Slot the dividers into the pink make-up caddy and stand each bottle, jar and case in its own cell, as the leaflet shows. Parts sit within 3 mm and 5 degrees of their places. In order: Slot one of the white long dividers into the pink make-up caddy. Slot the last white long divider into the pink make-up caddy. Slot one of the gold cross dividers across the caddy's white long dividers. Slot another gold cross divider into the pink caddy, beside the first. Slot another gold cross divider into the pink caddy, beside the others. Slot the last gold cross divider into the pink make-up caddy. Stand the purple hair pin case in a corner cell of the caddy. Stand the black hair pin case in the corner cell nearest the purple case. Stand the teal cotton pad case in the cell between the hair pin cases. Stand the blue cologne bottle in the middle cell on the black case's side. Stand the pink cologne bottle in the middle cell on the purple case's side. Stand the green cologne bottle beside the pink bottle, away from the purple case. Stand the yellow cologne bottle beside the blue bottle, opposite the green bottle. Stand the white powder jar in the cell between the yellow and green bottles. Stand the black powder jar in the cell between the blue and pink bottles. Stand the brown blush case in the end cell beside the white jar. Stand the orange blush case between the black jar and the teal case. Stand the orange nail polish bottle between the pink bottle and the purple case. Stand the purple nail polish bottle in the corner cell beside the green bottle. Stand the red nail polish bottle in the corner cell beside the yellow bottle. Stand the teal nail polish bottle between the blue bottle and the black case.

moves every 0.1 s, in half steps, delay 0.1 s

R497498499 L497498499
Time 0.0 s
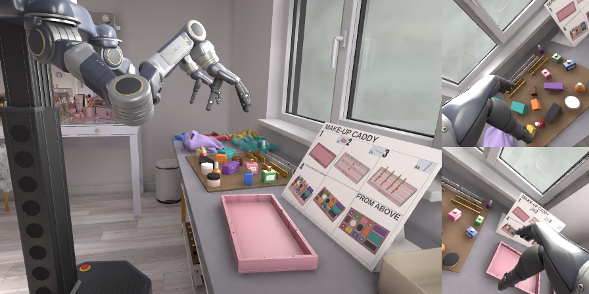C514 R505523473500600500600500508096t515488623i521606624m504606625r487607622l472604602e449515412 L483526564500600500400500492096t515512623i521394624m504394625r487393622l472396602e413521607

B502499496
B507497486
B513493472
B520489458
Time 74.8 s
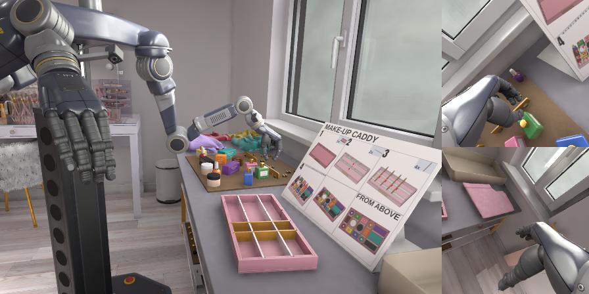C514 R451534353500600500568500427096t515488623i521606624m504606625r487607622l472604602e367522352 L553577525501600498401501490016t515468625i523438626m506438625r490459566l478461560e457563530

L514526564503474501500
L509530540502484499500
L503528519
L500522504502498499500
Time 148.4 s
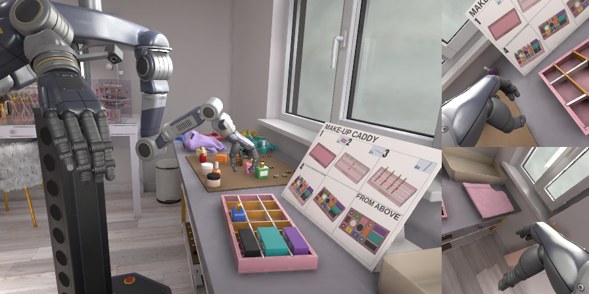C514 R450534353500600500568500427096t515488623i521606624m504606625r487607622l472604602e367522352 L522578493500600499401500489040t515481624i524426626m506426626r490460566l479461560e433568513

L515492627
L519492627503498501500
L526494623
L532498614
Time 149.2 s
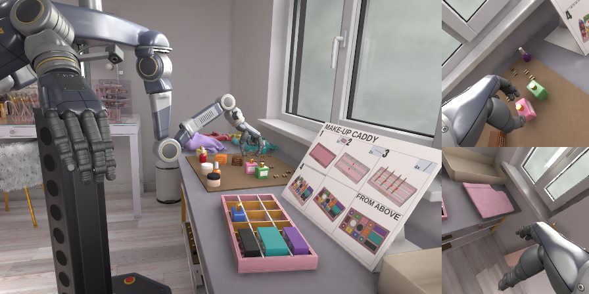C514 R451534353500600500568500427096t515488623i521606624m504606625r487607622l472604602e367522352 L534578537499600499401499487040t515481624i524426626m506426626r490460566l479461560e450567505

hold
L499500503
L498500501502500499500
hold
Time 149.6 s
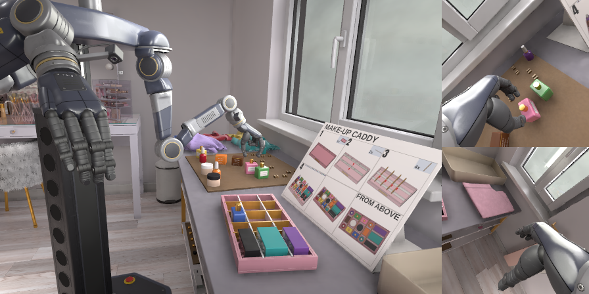C514 R451534353500600500568500427096t515488623i521606624m504606625r487607622l472604602e367522352 L535579538500600500401500487040t515481624i524426626m506426626r490460566l479461560e452567505

Lt500504500i500496500m500496500
Lt500510500i500490500m500490500
hold
hold
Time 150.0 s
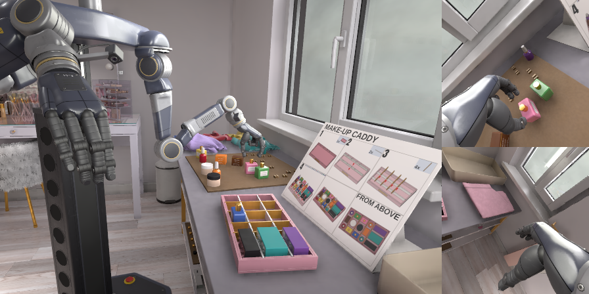C514 R451534353500600500568500427096t515488623i521606624m504606625r487607622l472604602e367522352 L535579538500600500401500487056t515488624i524417626m506418626r490460566l479461560e452567505

hold
hold
hold
L498506501
L500514500
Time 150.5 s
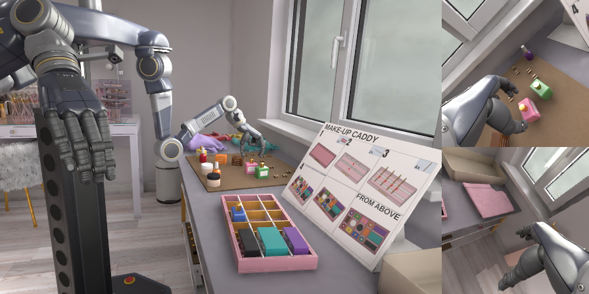C514 R451534353500600500568500427096t515488623i521606624m504606625r487607622l472604602e367522352 L535579538500600500401500487059t515490624i524416626m506416626r490460566l479461560e452567505

L500524500
L500532500
L498534501
L499530503
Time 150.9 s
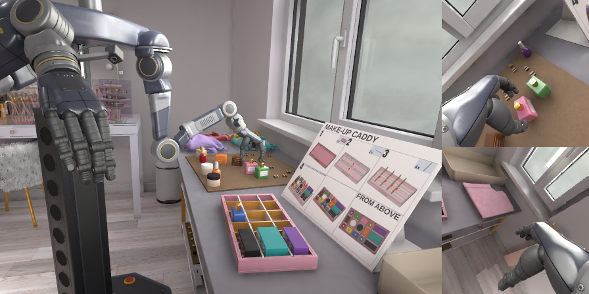C514 R451534353500600500568500427096t515488623i521606624m504606625r487607622l472604602e367522352 L535585538500600500401500487060t515490624i524416626m506416626r490460566l479461560e449567505

L498524501
L498514501
L498506501
hold
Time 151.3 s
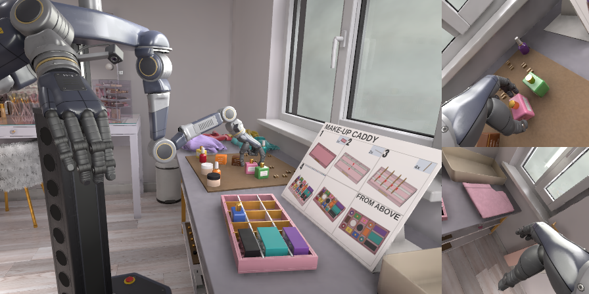C514 R451534353500600500568500427096t515488623i521606624m504606625r487607622l472604602e367522352 L535589538500600500401500487060t515490624i524416626m506416626r490460566l479461560e446568506

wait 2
Lt500494500i500504500m500505500
hold
Lt500494500i500505500m500505500
Lt500496500i500505500m500505500
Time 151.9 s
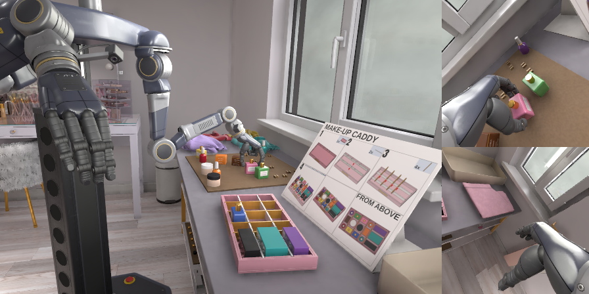C514 R451534353500600500568500427096t515488623i521606624m504606625r487607622l472604602e367522352 L535589538500600500401500487052t515486624i524419626m506420626r490460566l479461560e445568506

Lt500495499i500502499m500503499
Lt501482497i499508499m500509498r500500497l500500498
Lt502470493i499513498m500514496
Lt502473493r500500497l501500497
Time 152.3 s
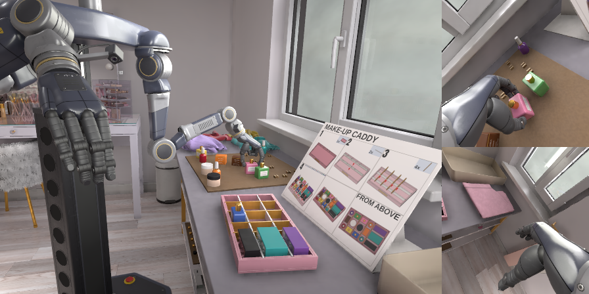C514 R451534353500600500568500427096t515488623i521606624m504606625r487607622l472604602e367522352 L535590538500600500401500487046t515483624i524422625m506422625r490460565l479461559e445568506

L501494502t502475494i499513498m499514496r500500497
L500484500t502479496i499511499m499512497r500500497l501499497
L498464501t501483497i499509499m499510498r500500497
L498442501t501487498i499507499m500508498r500500497l500500498
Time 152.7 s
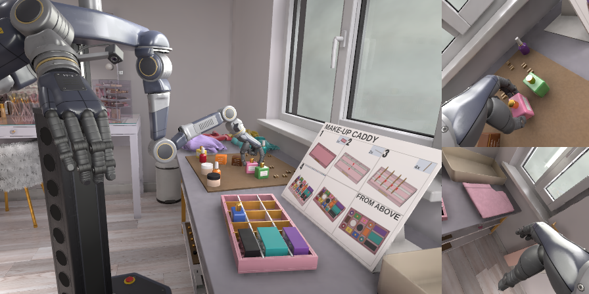C514 R451534353500600500568500427096t515488623i521606624m504606625r487607622l472604602e367522352 L535588538500600500401500487045t515482624i524423625m506423625r490460561l479461556e446568505

L499430494502504499500t501490498i500505499m500507498l500500498
L498430479500510500500t500492499i500504500m500505499r500499497l500500498
L497440454500520500500t500492499l500499498
L497458428500532500500t500490499m500506499
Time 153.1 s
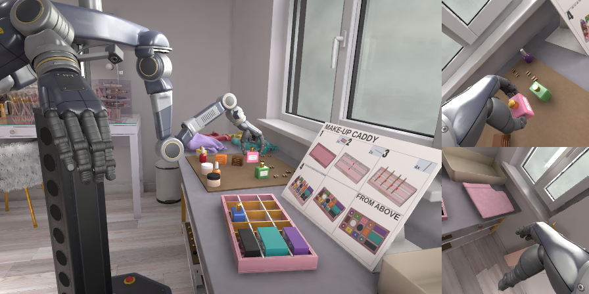C514 R451534353500600500568500427096t515488623i521606624m504606625r487607622l472604602e367522352 L535574536500600500400500491046t515484624i524423625m506423625r491460558l479460553e454566504

L496476403500542500500t500489499i500505499r499499499l500499499
L494490386498548501500l500499499
L496500377498552501500r499499499
L500504375498552501500
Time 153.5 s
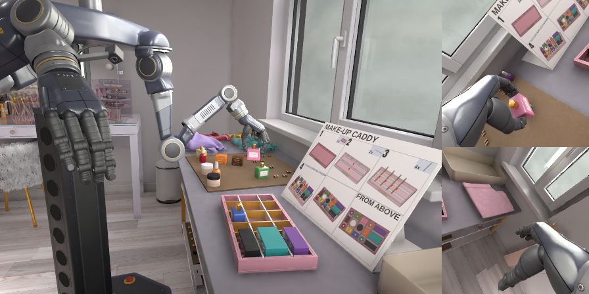C514 R451534353500600500568500427096t515488623i521606624m504606625r487607622l472604602e367522352 L534568515500600501402500521046t515484624i524423625m506423625r490458557l478459551e455566503

L505508377498552501500
L510510377500554500500
L511512376499554498500e525492474
L512514377497552499500
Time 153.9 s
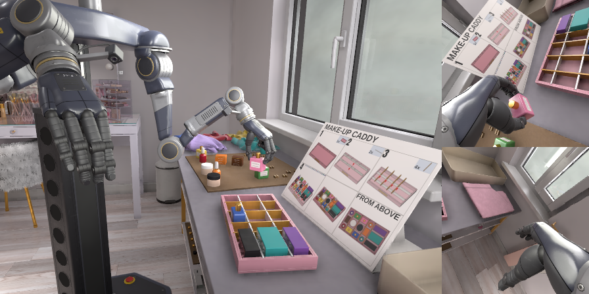C514 R451534353500600500568500427096t515488623i521606624m504606625r487607622l472604602e367522352 L535570487500600501419499559046t515484625i524423625m506423625r490458556l478459551e456566501

L514514377498552501500
L515514378498552501500
L515514378497552499500
L514516381497550499500
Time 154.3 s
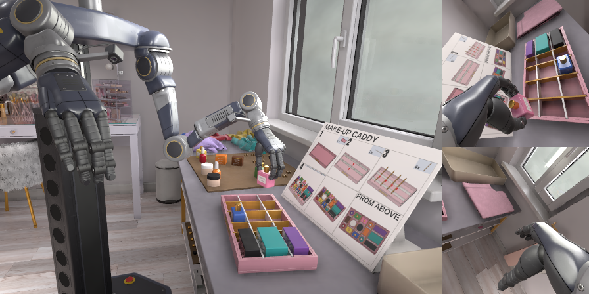C514 R451534353500600500568500427096t515488623i521606624m504606625r487607622l472604602e367522352 L538574458499600501449499586046t515484625i524423625m506423625r490458556l478459551e464562494

L511518394499546498500t501490499i499504500r500499500
L511518414499538498500
L508516440497526499500
L504514469497514499500
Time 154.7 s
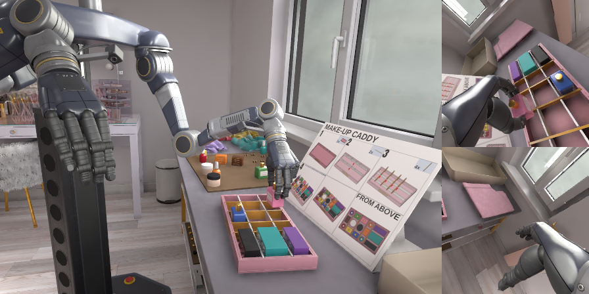C514 R451534352500600500568500427096t515488623i521606624m504606625r487607622l472604602e367522352 L541579432500600501485499599046t515484625i523423626m506423625r490457556l478459551e476555485

L503508487
L501502497
hold
L500498504500500500500
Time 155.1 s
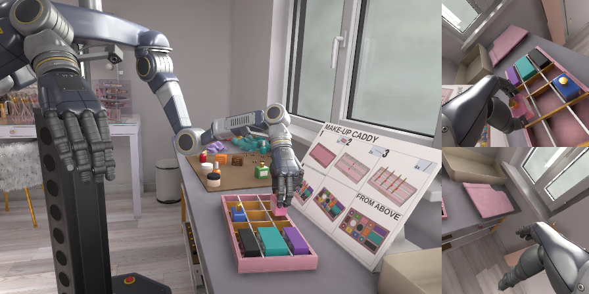C514 R450534353500600500568500427096t515488623i521606624m504606625r487607622l472604602e367522352 L542580429500600500489500599046t515484625i523423626m506423625r490457556l478459551e476554485

L500498504
Li500504499m500505499
L499502503
L501508502499500503500
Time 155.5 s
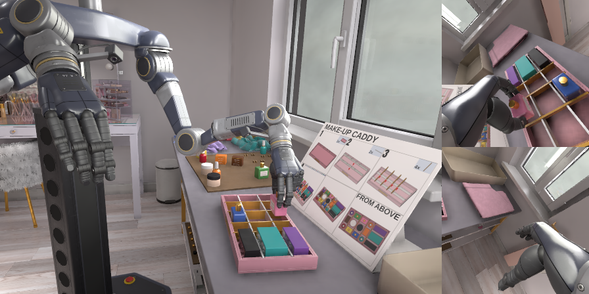C514 R451534353500600500568500427096t515488623i521606624m504606625r487607622l472604602e367522352 L542581429500600500489500599046t515484625i523423626m506423625r490457556l478459551e476554485

L501520502
L501528502501500502500t501489499m499506499
L497530504501502502500
L499524503t501489498
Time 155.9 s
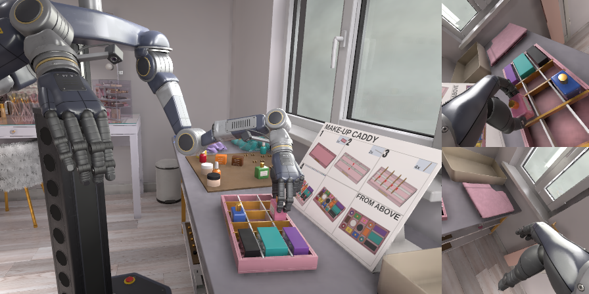C514 R451534353500600500568500427096t515488623i521606624m504606625r487607622l472604602e367522352 L542585429498600501489499599046t515484625i524423625m506423626r490457556l478459551e476554485

L499516503
L499508503
L499504503
hold
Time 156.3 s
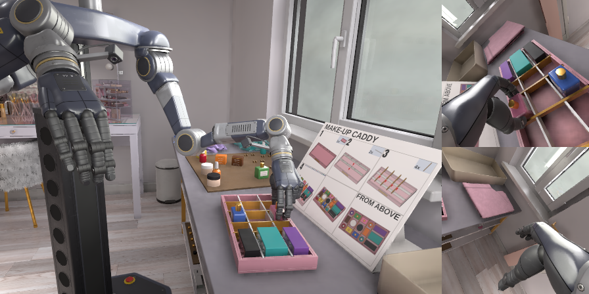C514 R450534353500600500568500427096t515488623i521606624m504606625r487607622l472604602e367522352 L542589429498600501490499600046t515483624i524423625m506423626r490457556l478459551e476555486

Lt500488498i500505499
Lm500507498
hold
Lt500494499i500503500m500503499
Lt500499500i500500501m500500501
Lt500501500i500498500m500498500
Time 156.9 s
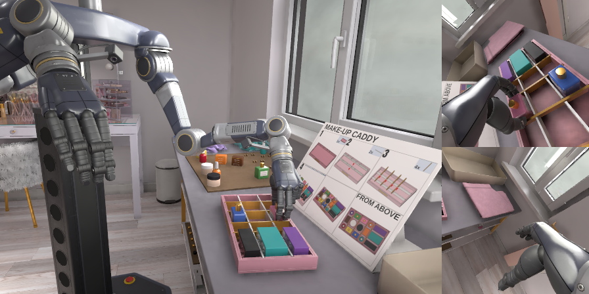C514 R450534353500600500568500427096t515488623i521606624m504606625r487607622l472604602e367522352 L542589429498600501490499600047t515484624i524422625m506423625r490457556l478459551e476555486

Lt500502500i500497500m500497500
Lt500504500i500496500m500496500
hold
Li500499500m500498500r500501502l500501501
Lr500503504l500501503
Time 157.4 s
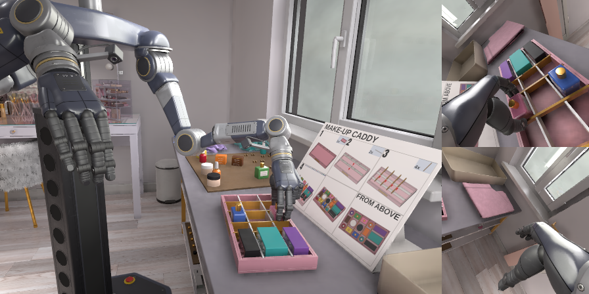C514 R451534353500600500568500427096t515488623i521606624m504606625r487607622l472604602e367522352 L542590429498600501490499600055t515488624i524418626m506418626r490457556l478459551e476555486

L499492503r500502506l501503504
L499482503r500501504l501501505
L499466507500498500500
L499452516r500500502l500500503
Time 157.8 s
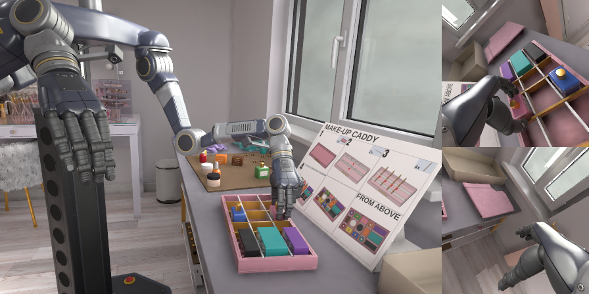C514 R450534353500600500568500427096t515488623i521606624m504606625r487607622l472604602e367522352 L542588430498600501490499600056t515489624i524418625m506418626r490460562l479461555e476555486

L500448536500496500500r500500502
L502454562500494500500r500500502l500500502
L501470591500492500500r500500502
L502486615500490500500r500500502
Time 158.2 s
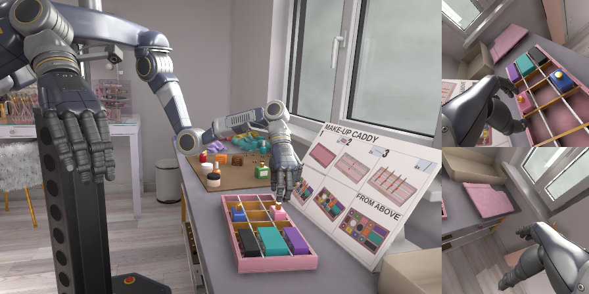C514 R450534352500600500568500427096t515488623i521606624m504606625r487607622l472604602e367522352 L542577437498600501487499599056t515489624i524418625m506417626r490460564l478461559e477555487

L501496627500488500500
L501500631500488500500
L502500633500488500500e495508530
L502500633500488500500
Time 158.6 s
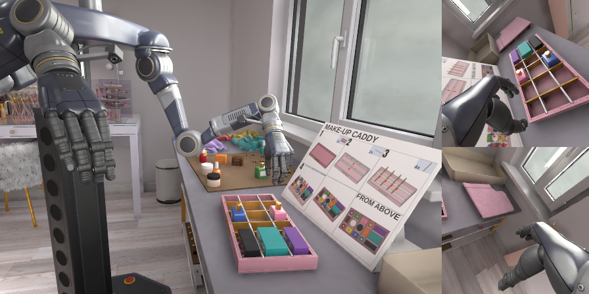C514 R450534353500600500568500427096t515488623i521606624m504606625r487607622l472604602e367522352 L543576464499600500478500598056t515489624i524418625m506417626r490460566l478461559e474559496

L501500631500488500500
L501500631502488499500
L503500631503488501500
L502502629500488500500
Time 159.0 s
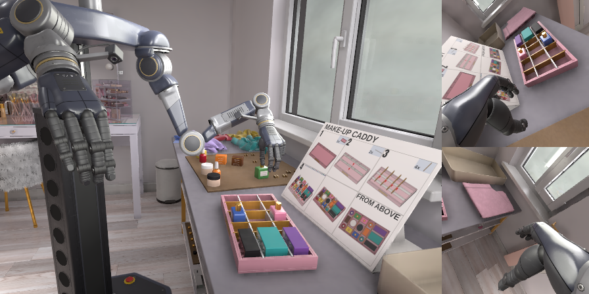C514 R451534353500600500568500427096t515488623i521606624m504606625r487607622l472604602e367522352 L543576494500600500469500595056t515489624i524418625m506417626r490460566l478461559e474560503

L503504617500488500500
L501508596502490499500
L500510567502494499500
L499510538
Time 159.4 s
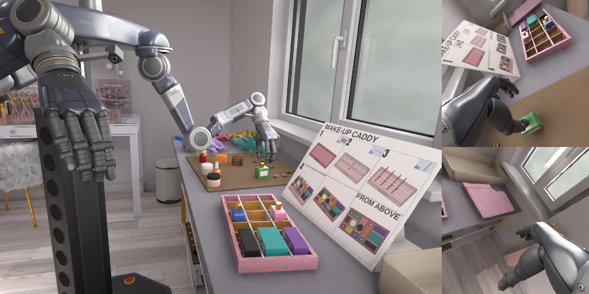C514 R451534353500600500568500427096t515488623i521606624m504606625r487607622l472604602e367522352 L544577521500600500460500592056t515489624i524418625m506417626r490460566l478461559e479557512

L500508518500498500500
L499504507
hold
hold
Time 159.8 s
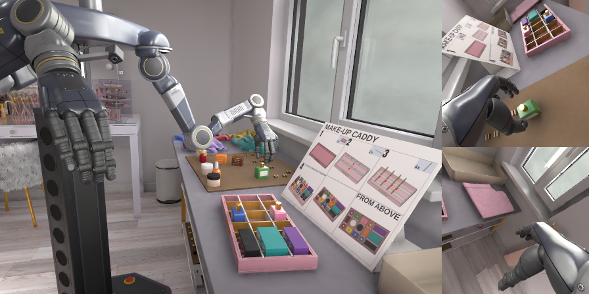C514 R451534353500600500568500427096t515488623i521606624m504606625r487607622l472604602e367522352 L544579525500600499459501591056t515489624i524418625m506417626r490460566l478461559e479557513

hold
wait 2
L499500498
hold
L497498499
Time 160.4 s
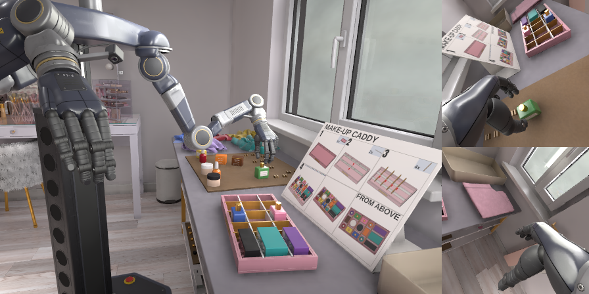C514 R451534353500600500568500427096t515488623i521606624m504606625r487607622l472604602e367522352 L544579524500600500459500591056t515489624i524418625m506417626r490460566l478461559e479557513

hold
hold
L498506501t500496500i500504500m500505500
L498514501500498500500t500495500i500505500
L500524500502496499500t500495500m500505500
